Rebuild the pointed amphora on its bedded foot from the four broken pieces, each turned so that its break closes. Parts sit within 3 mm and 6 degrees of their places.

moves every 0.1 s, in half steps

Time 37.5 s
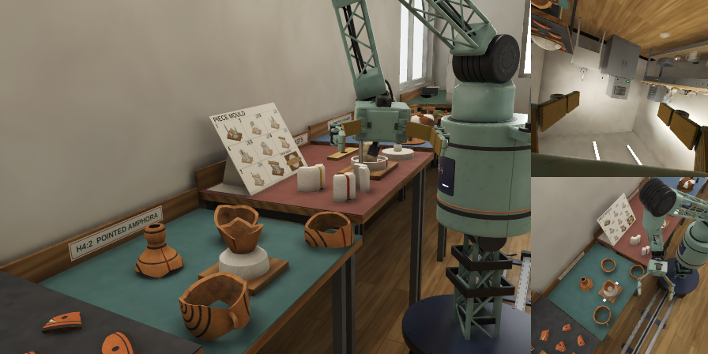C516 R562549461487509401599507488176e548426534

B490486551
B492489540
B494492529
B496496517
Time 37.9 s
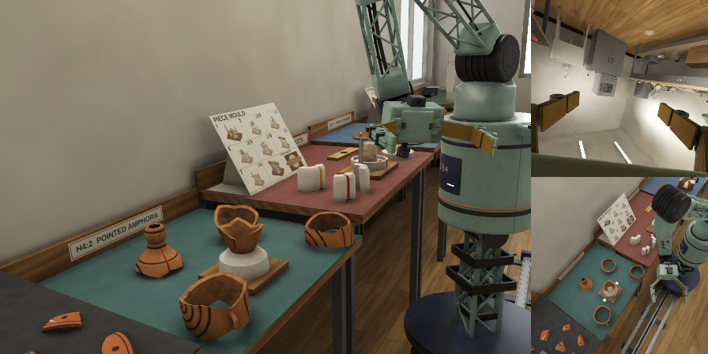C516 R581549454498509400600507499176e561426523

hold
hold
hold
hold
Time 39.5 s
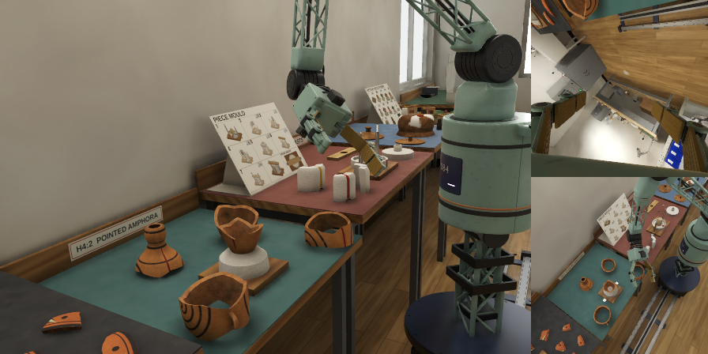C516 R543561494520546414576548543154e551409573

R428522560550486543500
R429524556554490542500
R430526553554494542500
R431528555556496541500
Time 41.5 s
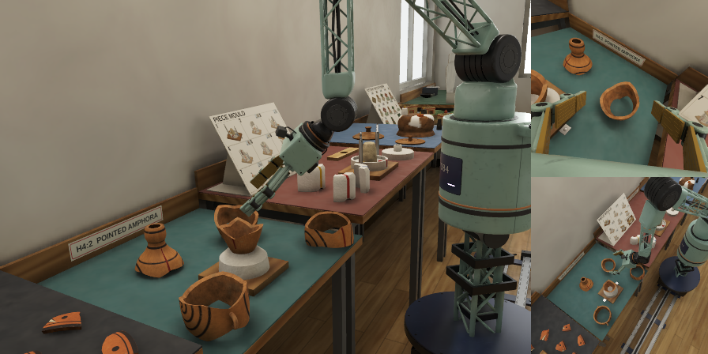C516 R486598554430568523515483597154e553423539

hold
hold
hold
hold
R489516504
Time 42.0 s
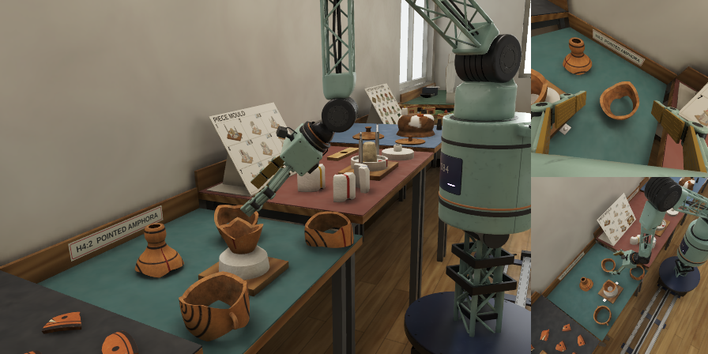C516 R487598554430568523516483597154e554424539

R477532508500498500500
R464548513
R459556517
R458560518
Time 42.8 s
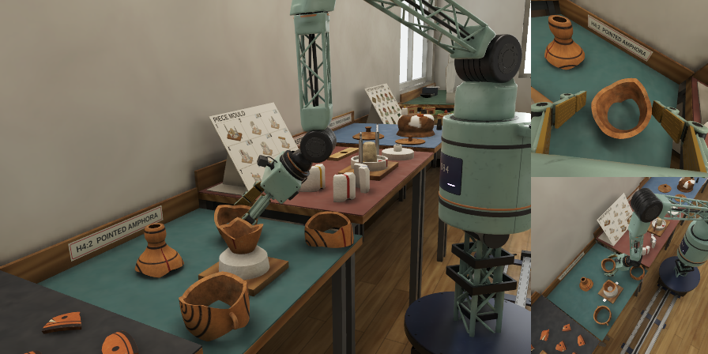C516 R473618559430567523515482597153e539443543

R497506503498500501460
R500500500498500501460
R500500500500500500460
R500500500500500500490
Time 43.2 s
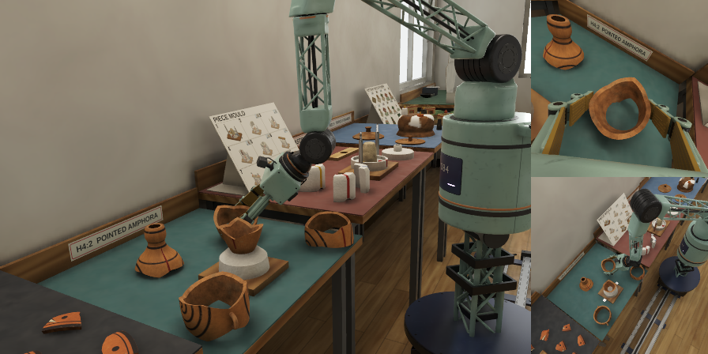C516 R472618559429567523515482597125e538444543

R500500500500500500490
R500500500500500500490
hold
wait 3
R500482496499496498500
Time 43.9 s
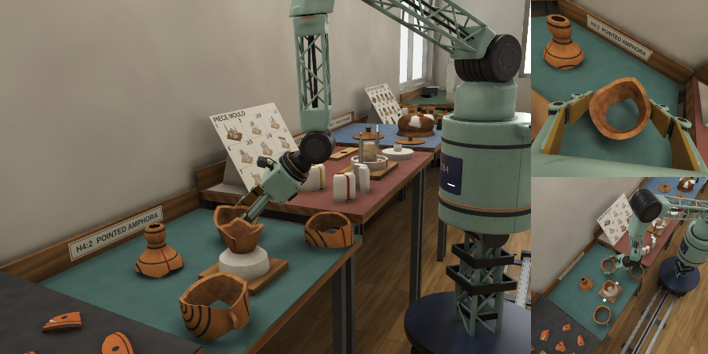C516 R472618559429567523515483597125e538444543

R501458491497494499500
R501432480495486498500
R503420467493476498500
R504418458489470498500
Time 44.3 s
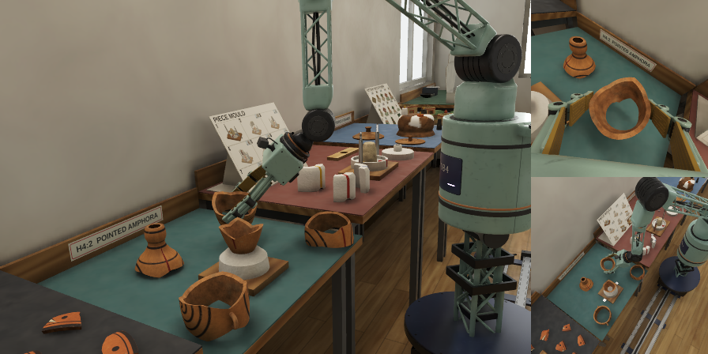C516 R473606555428568514505485599125e544431548

R505424451486466497500
R505434451486464497500
R509442450483462495500
R511448449483462495500
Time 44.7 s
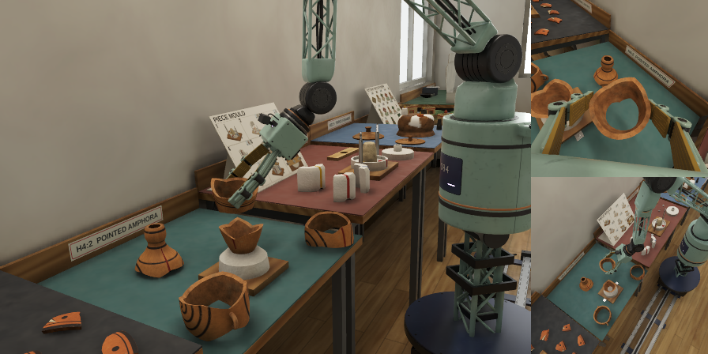C516 R475590543430570486477496597125e550416559

R511452449483462495500
R512456446485462495500
R512460445485462493500
R512464445485462493500
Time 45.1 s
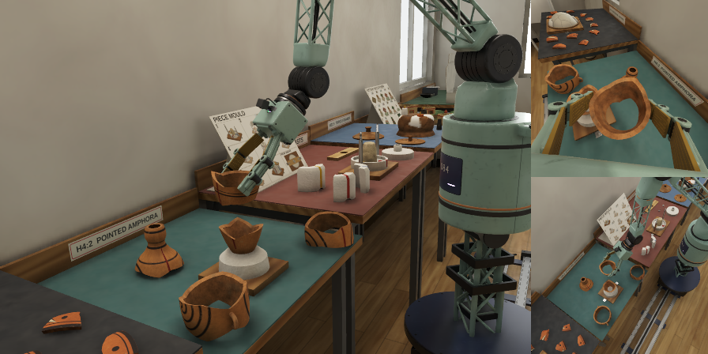C516 R477581531439570462453506588125e554407570

R510468445486462492500
R508474442488464492500
R504478437490464491500
R502488429493466492500
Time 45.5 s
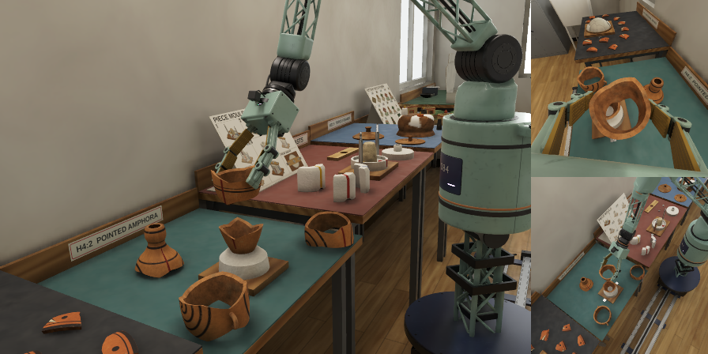C516 R479576520454571446435515574125e555405575

R501498421493468492500
R502510425493474494500
R503522439496482495500
R503526461497490497500
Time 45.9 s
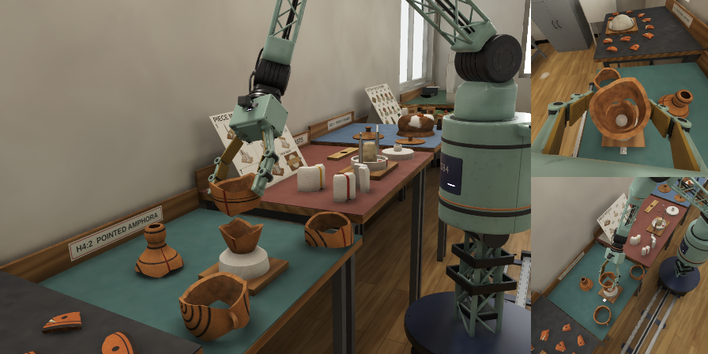C516 R479579504470571436422521559125e551410571

R501526480497496499500
R502516493
hold
hold
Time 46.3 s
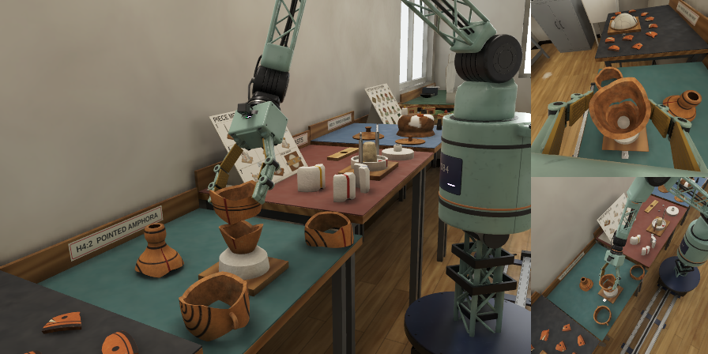C516 R479582502471571435422522559125e549414569

hold
hold
R502510499500498500500
R504520499
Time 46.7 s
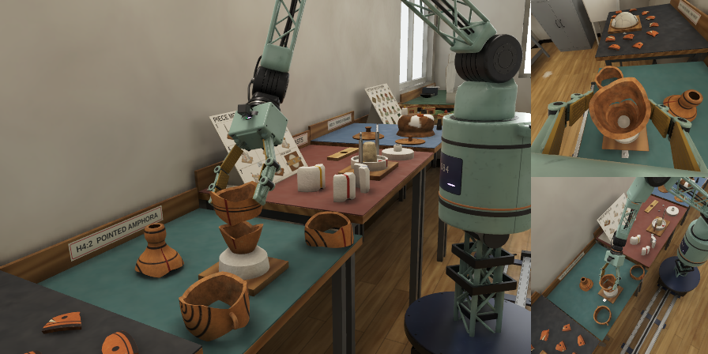C516 R480584502472571435421522558125e548414569

R504528499
R506528498
R504524499
R502516499502500499500
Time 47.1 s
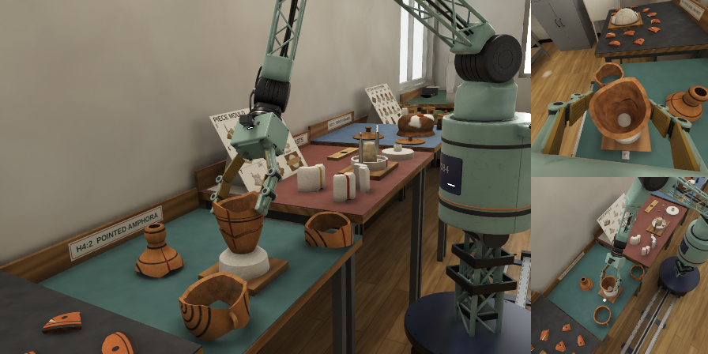C516 R480589501472570435421522558125e545419568

R500512500
R500508500
R500506500
R500506500500500500528
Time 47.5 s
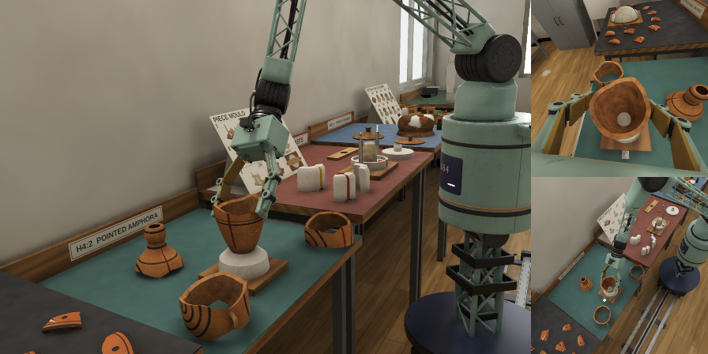C516 R480591501472571436422521558125e544420567

hold
hold
hold
hold
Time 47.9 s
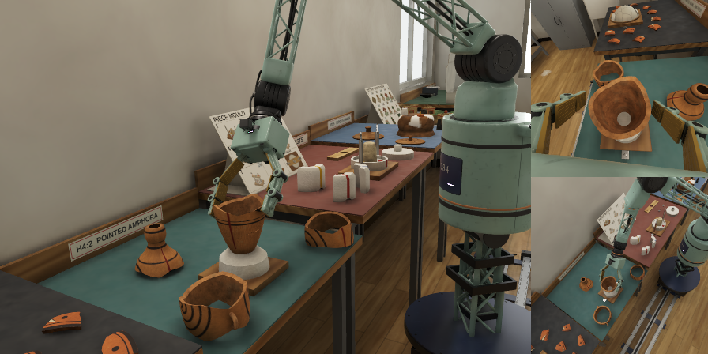C516 R480591501472571436421521558154e544421567

hold
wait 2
R494480502500502500505
R487458500501506502500
R473440484502514506500
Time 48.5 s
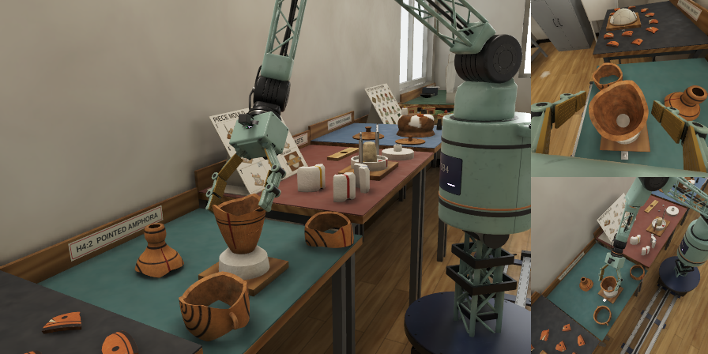C516 R479587502470571436423521560155e546417568

R458438462505522509500
R459446447506528511500
R465458445506530511500
R472470448505528509500
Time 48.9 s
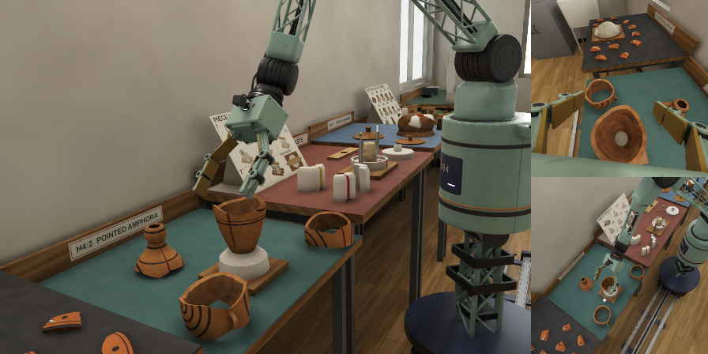C516 R472576494457571444432516572159e556410558

R484478451505526507500
R492484454505526507500
R496488455505526507500
R500494453504524505500
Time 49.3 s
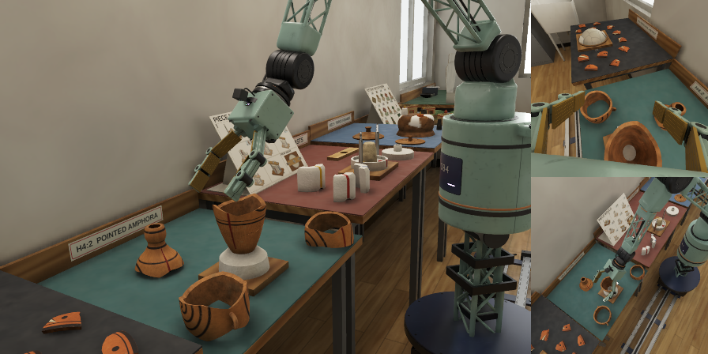C516 R468571482444570456448511585159e564408546

R506498453503524503500
R508500452501524502500
R511502453501522502500
R509506454503522501500
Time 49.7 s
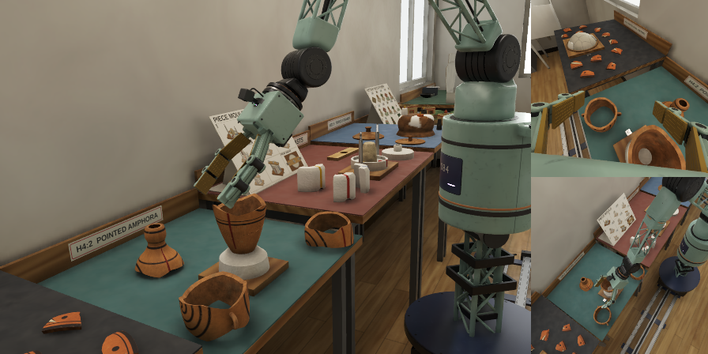C516 R469571473437570466461510591159e570409533

R508508452503522503500
R509508454501522504500
R508512459501524504500
R508514463503526503500
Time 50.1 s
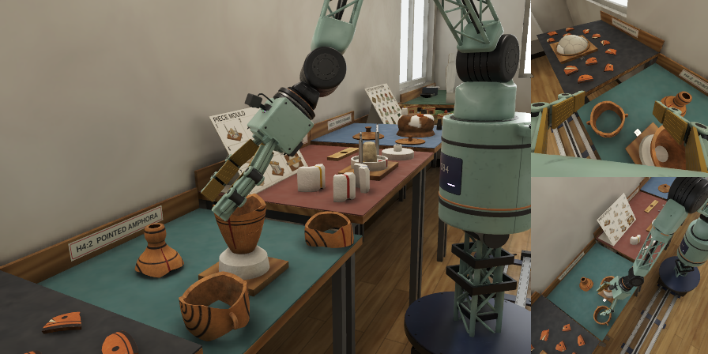C516 R471573462431570479478508597159e575414521

R508516463503526503500
R510520464503528501500
R513526465504530500500
R520532467506530500500
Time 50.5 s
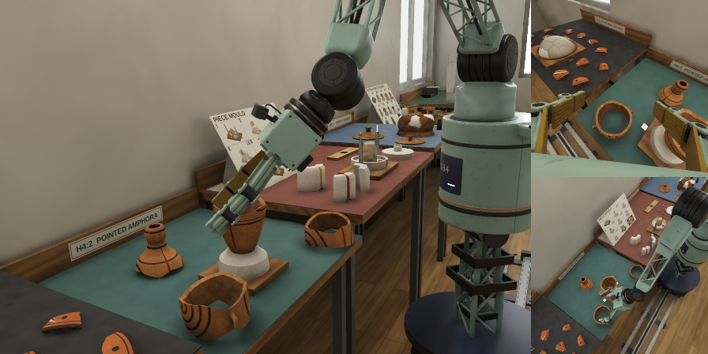C516 R473577454429570495499506600159e580421508

R525542469506532500500
R531552469506534500500
R532564471508534497500
R528568477508530497500
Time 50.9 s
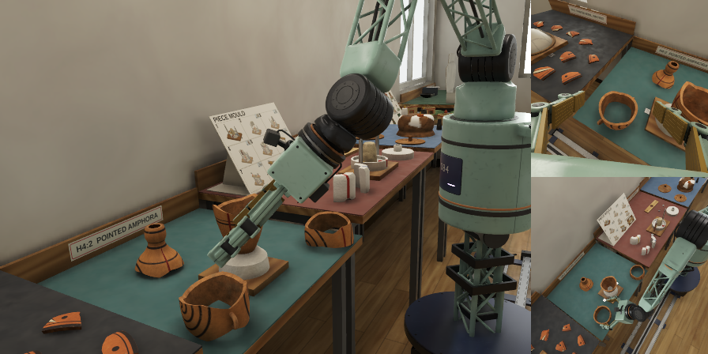C516 R479588448432571516523501597159e583436493

R514560486504518499500
R502544495501508502500
R497520499
hold
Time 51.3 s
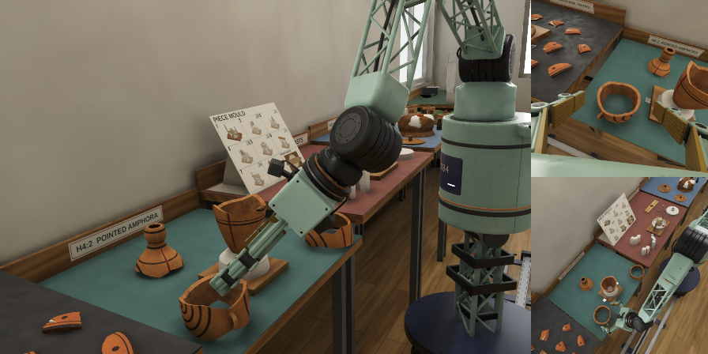C516 R481598446434571524533498594159e582447486

hold
hold
R489518504
R479534508
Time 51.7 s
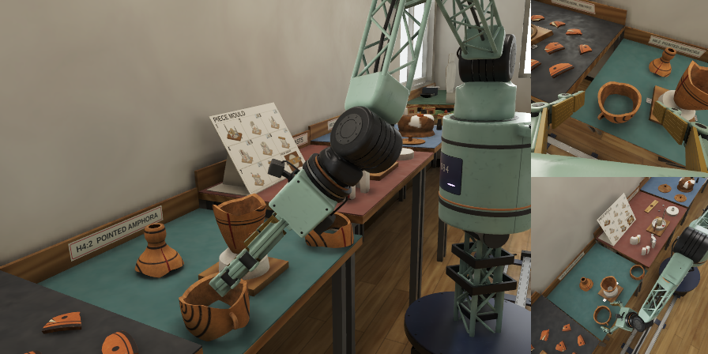C516 R480599446433571523532499595159e581448486

R468554512499498498500
R462562514
R459566515
R462562514
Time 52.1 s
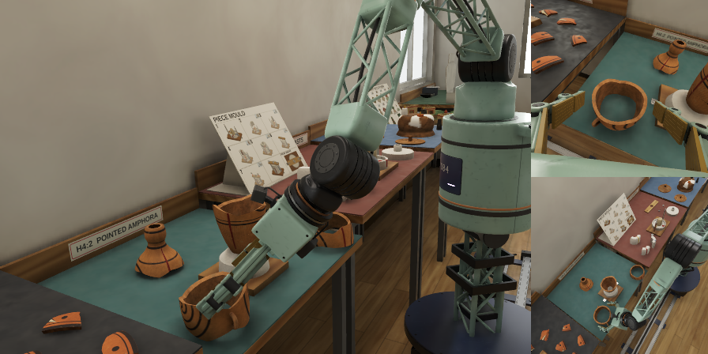C516 R472612449434572524532498595159e574459486

R471546508
R479532508499498503460
R489516504499498503460
R496508501500498500460
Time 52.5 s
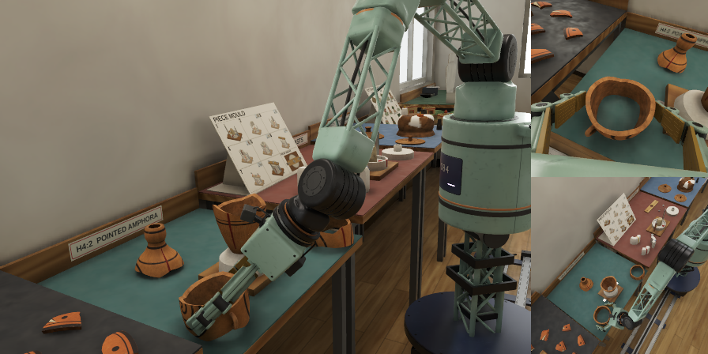C516 R468620451434571523531499595147e570466486

R500500500500500500460
R499500498500500500460
R500500500500500500490
R500500500498500501490
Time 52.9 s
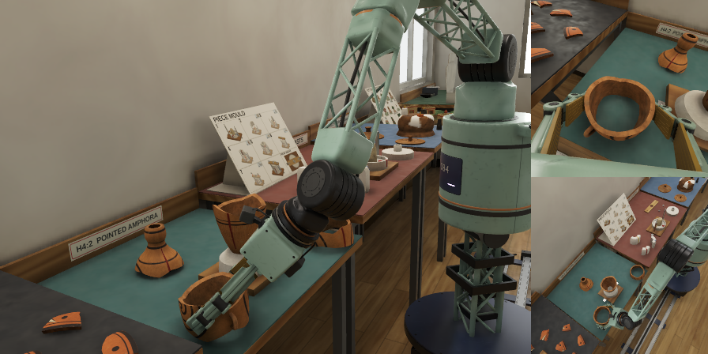C516 R467620451434571523531498595134e570466486

R500500500500500500490
hold
hold
hold
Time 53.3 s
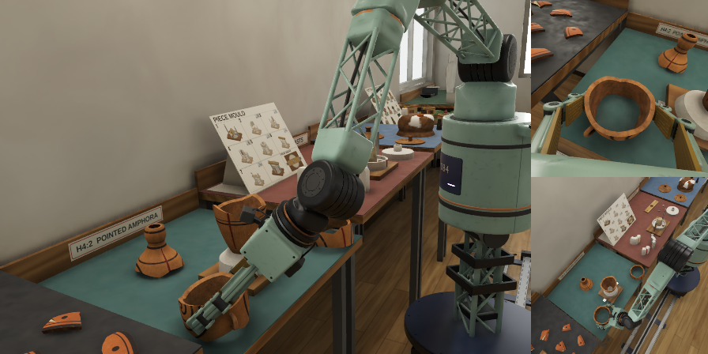C516 R467620451434571523531498595134e570466486

hold
hold
R500478500500496500500
R502456499500490500500
R503434501500480500500
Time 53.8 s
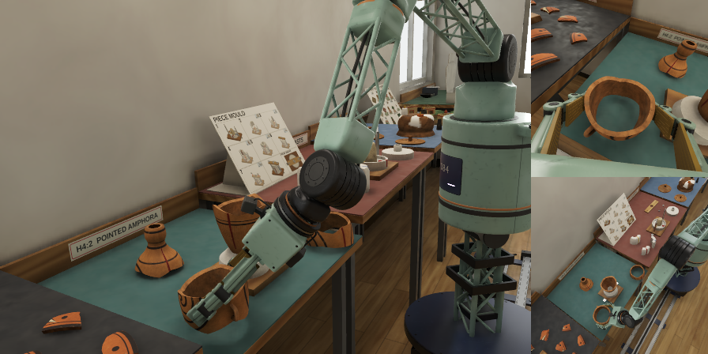C516 R468616451432571520528499596134e571462488

R503426501501472502500
R503426501501466502500
R503432501501464502500
R503440503500464500500
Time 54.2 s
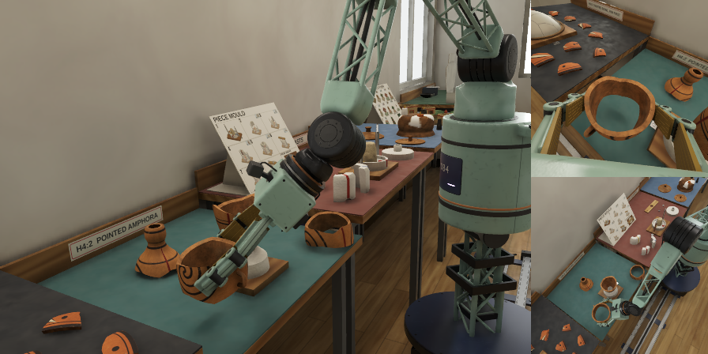C516 R468600451428569502502499600134e573443496

R506444504498464501500
R511448507498466501500
R512454508499466498500
R510458509499468498500
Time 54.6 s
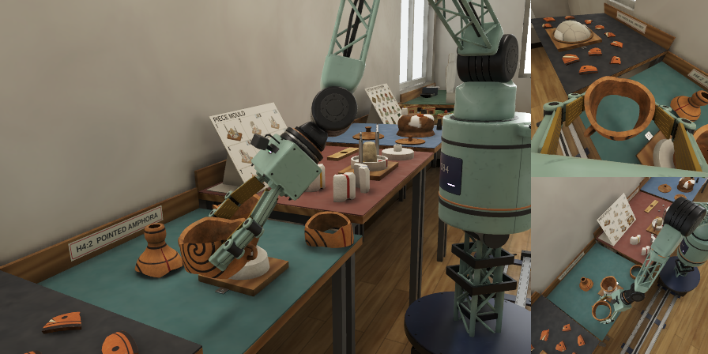C516 R471588452430568480472500596134e572429508

R509462514499470498500
R509464514500470500500
R508462516500470500500
R507464519500470500500
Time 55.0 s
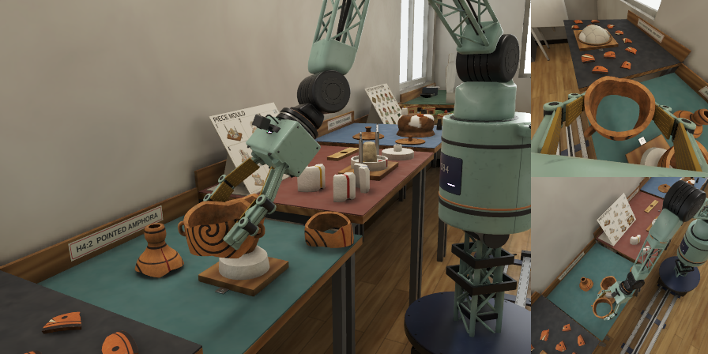C516 R473580455436568465451499587134e571420519

R503466520500470500500
R501468521498470501500
R499466520498470501500
R499466522498472501500
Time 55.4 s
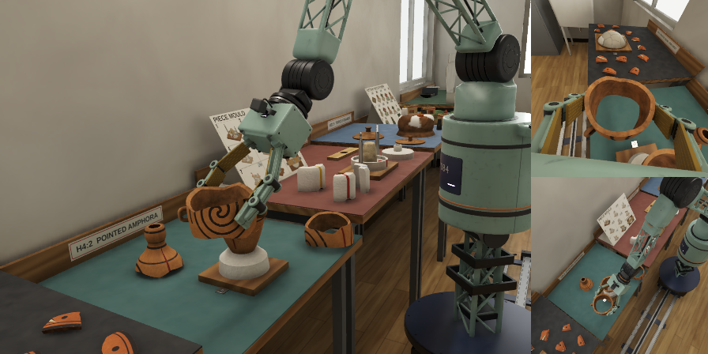C516 R474574459443567453435499576134e568413531

R498468522498470501500
R496468525497470503500
R495470527497470503500
R497472527496468501500
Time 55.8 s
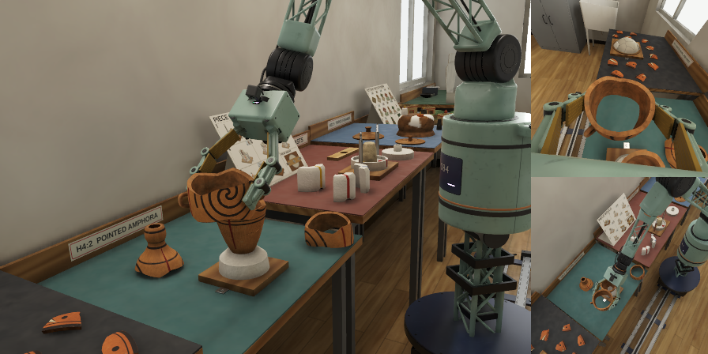C516 R474567465455566440419497558134e564409543

R497474531498468501500
R499476537498466501500
R503480544498466501500
R506486551497464499500
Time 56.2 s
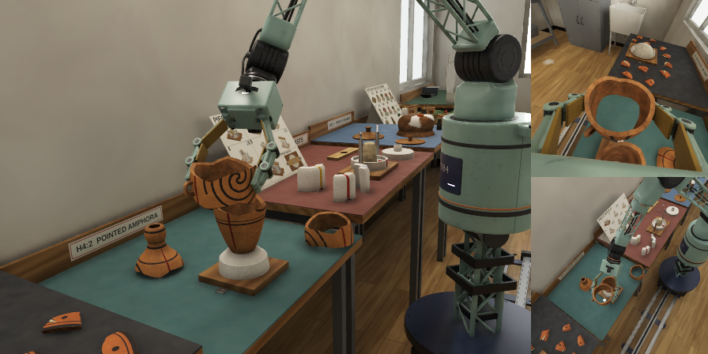C516 R476563474471566430407497536134e559408555

R507490559499462498500
R509496569499462498500
R511500575499462498500
R511508577501464497500
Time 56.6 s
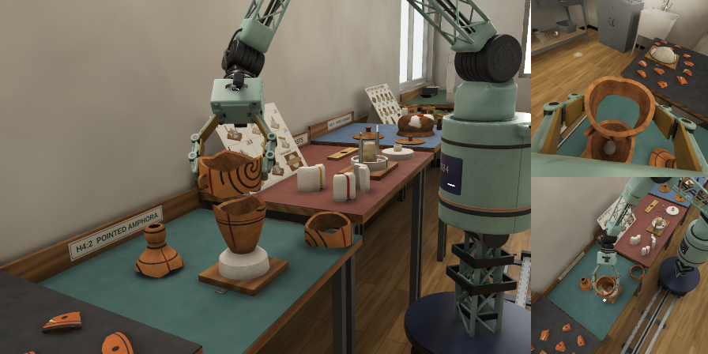C516 R479563489493567426400498508134e552410569

R510514573503468497500
R506518564501474497500
R504520545499480498500
R501522525498488501500
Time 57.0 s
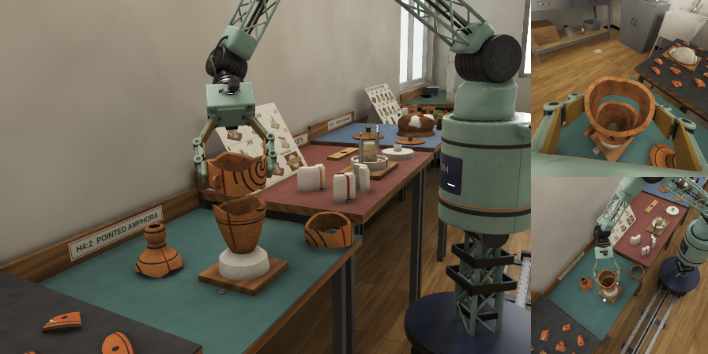C516 R481567502508567426401500490134e545416578

R500520511498494501500
hold
hold
hold
